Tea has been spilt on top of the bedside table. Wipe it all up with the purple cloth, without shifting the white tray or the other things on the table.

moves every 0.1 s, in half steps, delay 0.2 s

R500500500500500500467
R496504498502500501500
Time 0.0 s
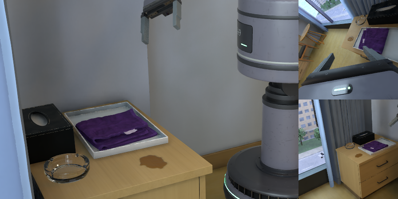C519 R507581625495563422419543540110e541465673

R492512494504502502500
R482524486508504502500
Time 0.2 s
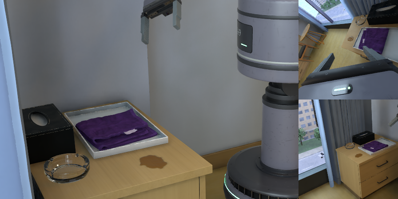C519 R507581625495563422419543540110e541465673

R470538480512508504500
R461552471515510506500
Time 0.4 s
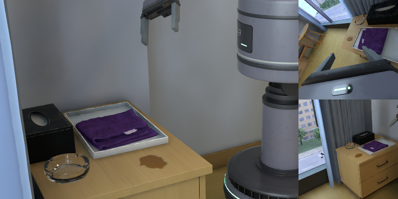C519 R505583624494564424419542541094e541466672

R451562465520512508500
R445568462522514509500
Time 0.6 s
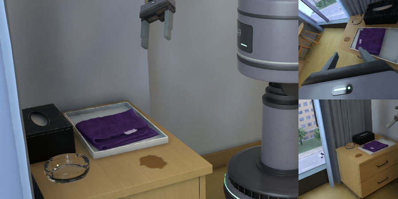C519 R502588621491568427420539546077e539468669

R445570462523516512500
R445570462523516512500
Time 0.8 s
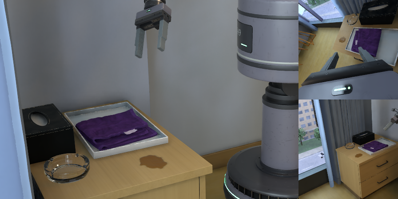C519 R496595617486573433421533552077e536471664

R445570462524516510500
R444570461524516510500
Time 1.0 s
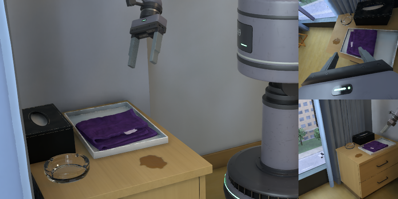C519 R490603613480577440423525558077e534475658

R445568462524516510500
R450562467522514509500
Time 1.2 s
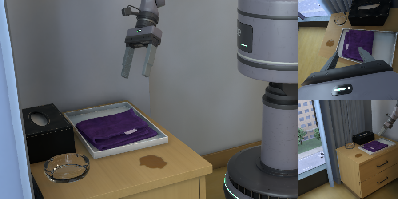C519 R484611609475581448425518564077e532480651

R456552472518512509500
R466538478514508507500
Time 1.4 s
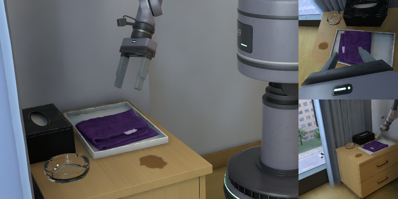C519 R479619604470585456428510569077e530486644

R478522486509506505500
R488510493504504505500
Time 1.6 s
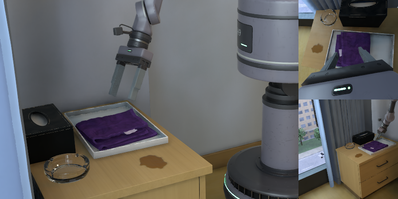C519 R475624602466586462431504572077e530492638

R495504497
hold
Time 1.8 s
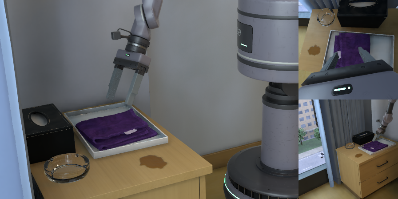C519 R473626600464587465432501573077e530495636

hold
hold
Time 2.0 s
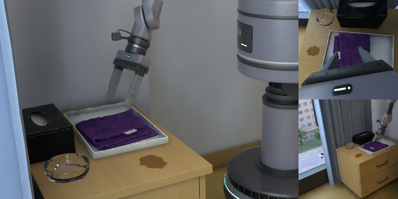C519 R472626600463587466432500573077e530495635

hold
R498508499
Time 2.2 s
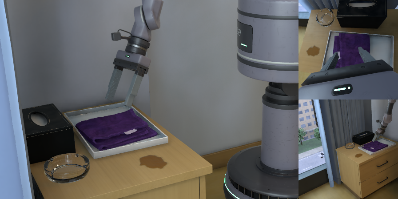C519 R472626600463586466432500573077e530495635

R496518500
R494534499
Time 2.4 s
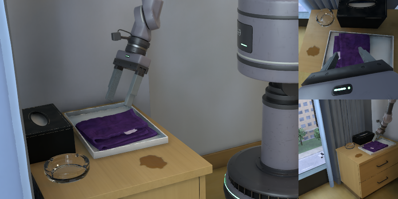C519 R472627600463586466432500573077e530495635

R495550497
R493554496
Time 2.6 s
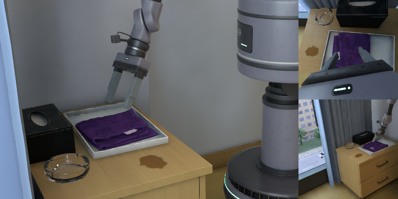C519 R472629600463586466432500573077e529497635

R493550496
R495540497
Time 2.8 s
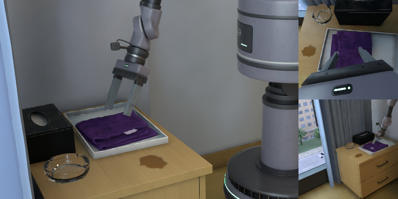C519 R471635600463587466432500573077e528502634

R496530498
R497522501
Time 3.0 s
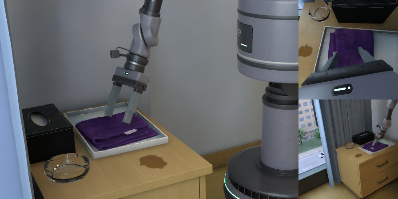C519 R471641599464587466432500573077e527508634

R499522502
R498520499
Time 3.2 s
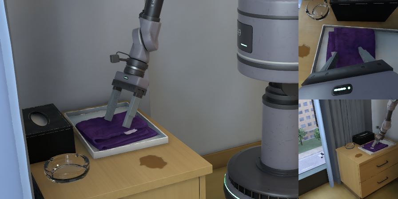C519 R470644599463587466432500573077e527511634

R500516500
R500508500
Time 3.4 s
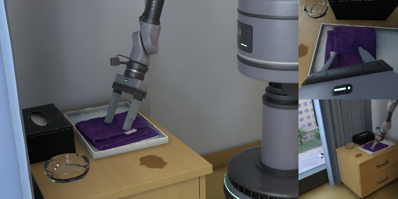C519 R470646599463587466432500573077e527514634

R500508500
hold
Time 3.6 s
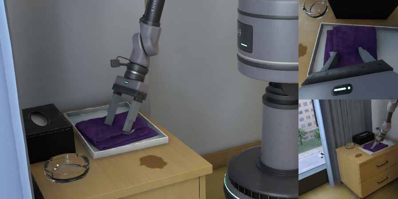C519 R470647599463586466432500573077e527515634

hold
hold
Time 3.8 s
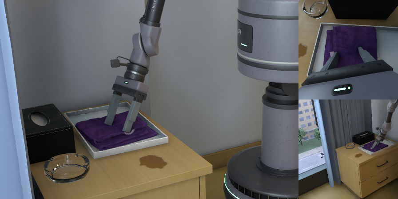C519 R470647599463586466432500573077e527515634

R500506500501500498490
R500506500501498498490
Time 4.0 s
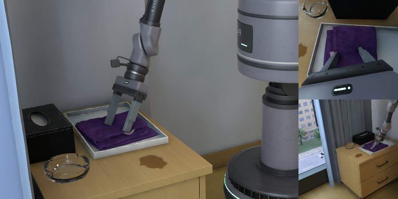C519 R470647599463586466432500573077e527515634

R500506500500498500490
R500506500500498500490
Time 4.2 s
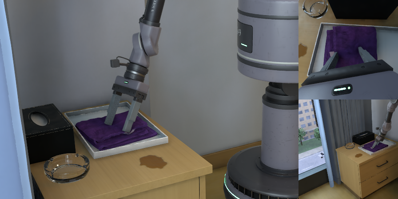C519 R470647599464587466432500573077e527515634

R500506500501498498490
R502506501503500499490
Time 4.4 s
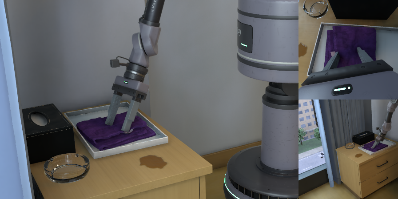C519 R470647599463586465431500573068e527515634

R502506501502500501490
R500506500500498500500
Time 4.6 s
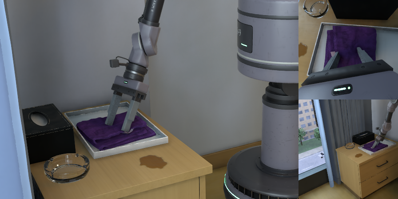C519 R470647599464587465431500572067e527515634

R500506500500498500490
R502506501500498500490
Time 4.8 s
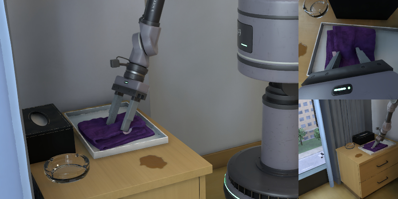C519 R470647599464586465431500572058e527515634

R502506501501498498490
R502506501501498498490
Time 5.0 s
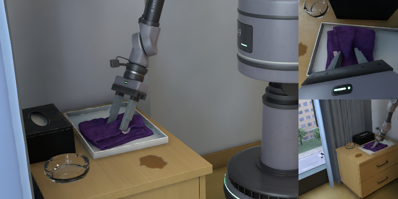C519 R470647599464586465430500572048e527515634

R502506501500498500490
R502504501500498500490
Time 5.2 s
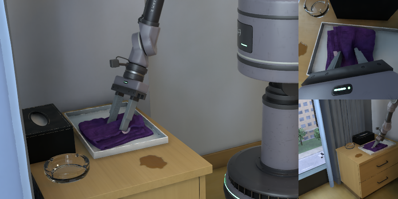C519 R470647599464587465430500571048e527515634

R502494501501500498490
R502480501501500498490
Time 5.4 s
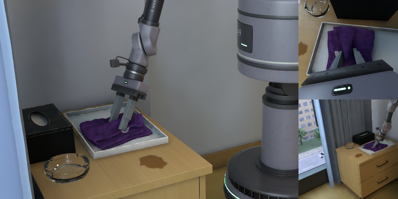C519 R470646599464586464429500571039e526515634

R500454500500500500490
R501430498500500500490
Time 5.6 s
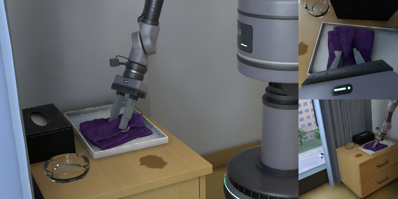C519 R470645599465587465429500571036e526515635

R503414495500500500490
R507412488500498500482
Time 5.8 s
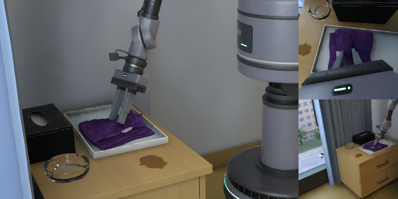C519 R470639599464586464429500571020e527510635

R517426468501492498500
R526444446501486498500
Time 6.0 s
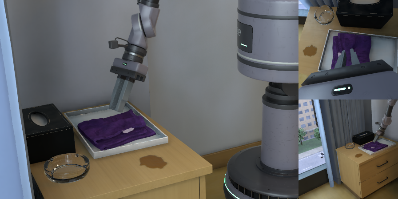C519 R470630598464586464429500571009e528502635

R537468422500482500500
R547488407500480500500
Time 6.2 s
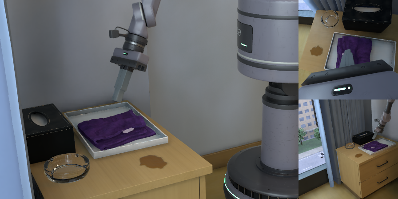C519 R472622594466587463427500568000e531494634

R548498401500480500500
R548500401498478499500
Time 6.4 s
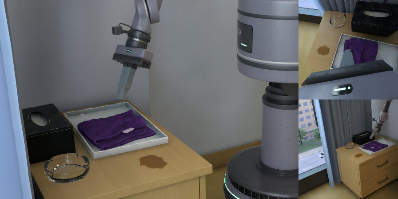C519 R477619585468587461422499563000e533491629

R548500401498478499500
R547502403498478499500
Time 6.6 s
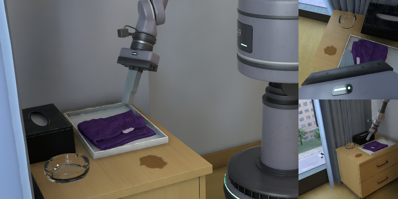C519 R482619574471587459418499557000e536491623

R545502406498478499500
R540504415498480499500
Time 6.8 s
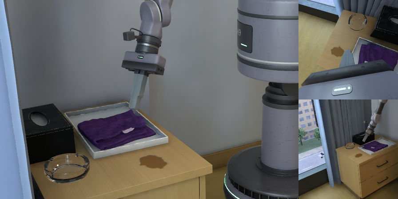C519 R487619563475587457413499550000e539492618

R531514437500486500500
R519524460500492500500
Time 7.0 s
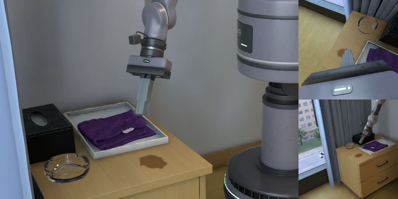C519 R492620553479587455410500543000e542494613

R506526480498496499500
R499524493
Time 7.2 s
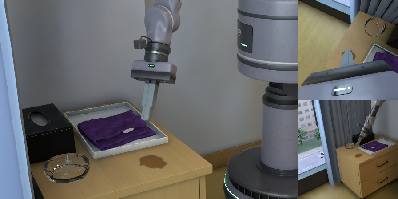C519 R495622547480587455408499539000e544497609

R500514500
hold
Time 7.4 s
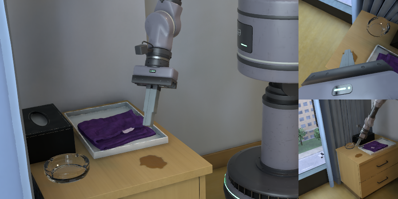C519 R496625546481587454407500538000e544500608

hold
hold
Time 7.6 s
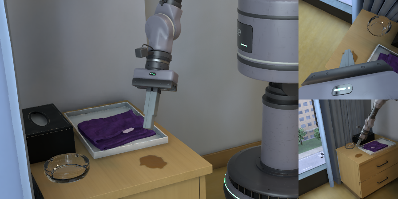C519 R496626546481587454407500538000e544502607

R494502511500502500540
R488502523500504500540
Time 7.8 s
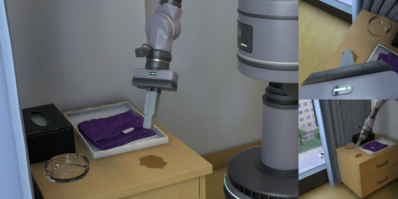C519 R496626546481587454407500538000e544502607

R477502544500510500540
R468504565500516500540
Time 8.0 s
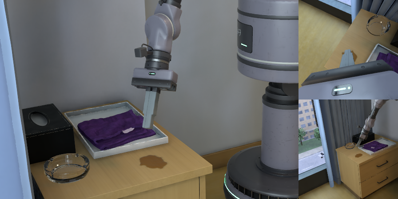C519 R495626547481587454408500539000e543502608

R461504583500520500540
R457506595500522500540
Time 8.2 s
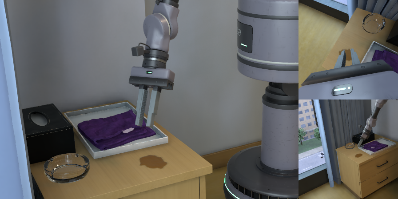C519 R492626553479587455410500543031e542501610

R455508598502524501540
R452508599502524501530
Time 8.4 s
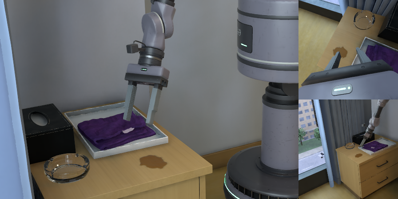C519 R487627563475586456413501550070e539499614

R452506599502524501500
R453508597500524500500
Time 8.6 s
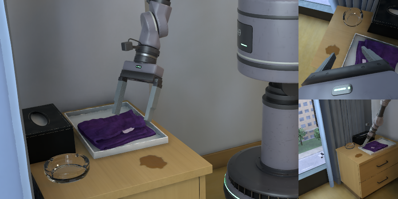C519 R482628574471586459418500557108e536499619

R458516589500522500500
R462526577502518501500
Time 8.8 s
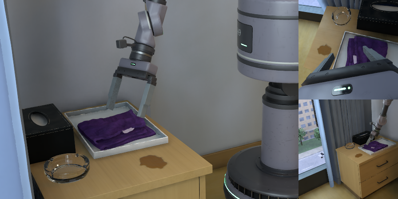C519 R477628584468586461423500564110e533498625

R475542552503512499500
R486552527503506499500
